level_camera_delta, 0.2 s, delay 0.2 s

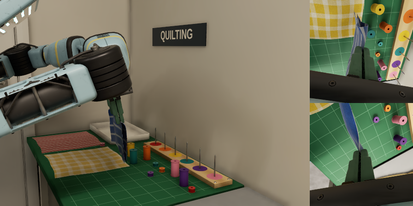R -107 220 973, 21 98 3, 95 -21 25, 2. L -144 220 1126, 20 98 4, 95 -20 24, 2. Base. Camera 418, 0 17 99, 100 0 0

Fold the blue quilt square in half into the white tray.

R491496549502510492498 L504496553502510492498 B500500500
